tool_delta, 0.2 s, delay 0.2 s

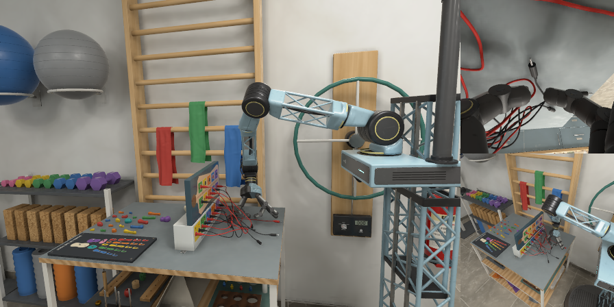R 92 544 1408, -1 88 -47, 97 -10 -21, 15, tips 0 -20 158, 30 117 164, 0 18 160, -30 125 157. Camera 1394, -1 15 99, 100 4 0

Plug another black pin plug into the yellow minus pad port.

R516495533501492502501t500500499i500504496m500500500r500500500
